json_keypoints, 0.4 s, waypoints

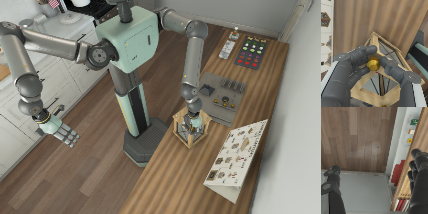R 201 -593 423, 1 0 -100, 91 41 1, 126, tips 0 -75 145, 23 74 147, 0 74 147, -23 74 147. L 562 -67 222, 1 0 -100, -93 -38 -1, 20, tips 0 18 145, 23 -4 144, 0 -20 147, -23 -14 146. Base. Camera 864 -557 1188, -45 40 -80, 72 69 -6
{"right": {"points": [200.4, -593.2, 543.2, 134.5, -623.1, 422.8, 267.8, -563.4, 423.6], "thumb": [0.0, -75.3, 145.1], "index": [23.0, 73.7, 146.7], "middle": [0.0, 73.7, 146.7], "ring": [-23.0, 73.7, 146.7]}, "left": {"points": [561.8, -67.1, 341.8, 544.0, -74.5, 221.7, 580.9, -59.5, 221.9], "thumb": [0.0, 18.0, 145.0], "index": [23.0, -4.4, 144.4], "middle": [0.0, -19.5, 146.7], "ring": [-23.0, -13.6, 146.2]}, "base": [0.0, 0.0, 0.000]}

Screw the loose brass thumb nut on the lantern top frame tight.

{"right": {"points": [200.6, -593.2, 543.4, 134.6, -623.1, 423.0, 268.0, -563.4, 423.8], "middle": [0.0, 73.6, 146.8], "ring": [-23.0, 73.6, 146.8]}, "left": {"points": [562.0, -67.5, 342.4, 539.8, -76.7, 222.3, 585.4, -58.1, 222.5], "thumb": [0.0, 23.1, 145.0], "index": [23.0, -20.4, 146.5], "middle": [0.0, -23.7, 146.7], "ring": [-23.0, -23.4, 146.2]}, "base": [-0.1, -0.5, -0.001]}
